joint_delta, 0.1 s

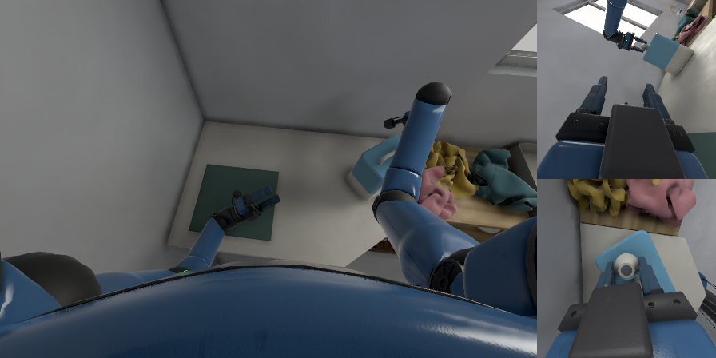R joints 25 30 81 -13 -103 51, 565 -494 235, 4 -25 -97, -98 -17 0, 42. L joints -9 0 51 125 -82 143, 412 -20 152, 33 -87 36, -4 -39 -92, 66. Torso joints 779. Camera 94 -1 904, 45 -1 -89, -2 -100 0

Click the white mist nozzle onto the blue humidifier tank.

R498498498500503503492
